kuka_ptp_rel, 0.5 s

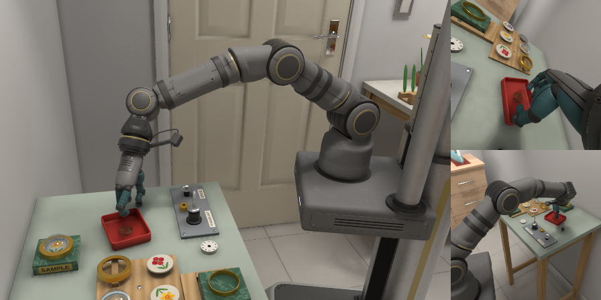R joints -23 49 0 62 39 54 -73, 543 314 869, -3 1 -100, 21 98 0, 24, tips 13 14 91, 13 64 92, 5 36 61. Torso joints 468. Base. Camera 314 1001 1368, 6 -89 -45, -100 -8 4

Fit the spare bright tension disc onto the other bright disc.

PTP_REL {A1 4.36, A2 -21.08, A3 -2.38, A4 33.64, A5 9.06, A6 -11.66, A7 -8.06}
GRIP(23.8)
